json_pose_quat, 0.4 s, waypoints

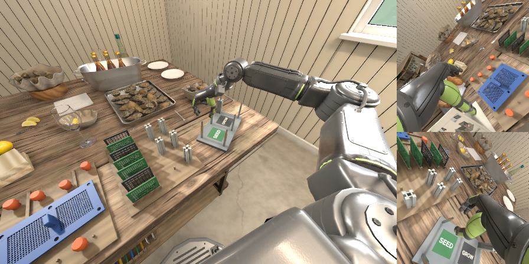R 533 -264 164, -2 -2 -100, 76 65 -3, 42, tips 15 18 124, 24 75 125, 6 75 125, -10 41 66, -21 40 59. L 354 413 324, 1 -1 -100, -100 0 -1, 96, tips 15 12 123, 21 -106 124, 4 -106 125, -13 -107 122, -28 -104 102. Base. Camera 95 -34 546, 64 -30 -71, -42 -91 0
{"right": {"position": [0.533, -0.264, 0.164], "rotation": [0.004, -0.416, -0.909, 0.015], "gripper": 0.042, "thumb": [0.015, 0.018, 0.124], "index": [0.024, 0.075, 0.125], "middle": [0.006, 0.075, 0.125], "ring": [-0.010, 0.041, 0.066], "little": [-0.021, 0.040, 0.059]}, "left": {"position": [0.354, 0.413, 0.324], "rotation": [0.000, 0.706, -0.708, 0.004], "gripper": 0.096, "thumb": [0.015, 0.012, 0.123], "index": [0.021, -0.106, 0.124], "middle": [0.004, -0.106, 0.125], "ring": [-0.013, -0.107, 0.122], "little": [-0.028, -0.104, 0.102]}, "base": [0.000, 0.000, 0.000]}

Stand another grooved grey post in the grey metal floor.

{"right": {"position": [0.494, -0.217, 0.163], "rotation": [0.000, -0.209, -0.978, 0.013], "index": [0.024, 0.076, 0.125], "middle": [0.006, 0.076, 0.125], "little": [-0.022, 0.040, 0.058]}}
